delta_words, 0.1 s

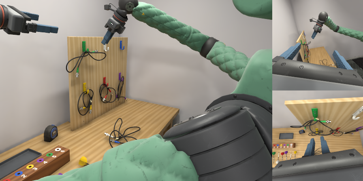R -148 47 1026, -51 82 25, 29 -11 95, 20. L -308 -16 714, 59 7 81, 76 31 -58, 110. Base. Camera 522, 1 27 96, 100 -5 0

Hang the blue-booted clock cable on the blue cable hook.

R right 26 down 20 near 27 tipaway 4 ccw 8 tipright 5 L right 0 B500500500
